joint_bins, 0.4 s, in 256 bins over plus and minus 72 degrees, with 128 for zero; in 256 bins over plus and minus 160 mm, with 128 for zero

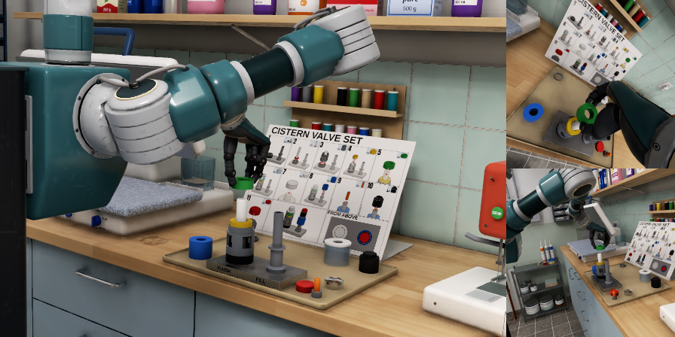R joints 116 28 -111 120 -114 75 -79, 501 3 199, 2 1 -100, 100 -6 2, 40, tips 15 19 124, 24 73 125, 6 74 125, -9 41 57, -22 41 51. Torso joints 759. Base. Camera -618 -881 469, 78 60 -17, 61 -79 4

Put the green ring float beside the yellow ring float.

129 131 126 133 126 128 130 68 128 128 128 128 128 128 128 128 128 128 129 127 128 128 128 127 128 128 128
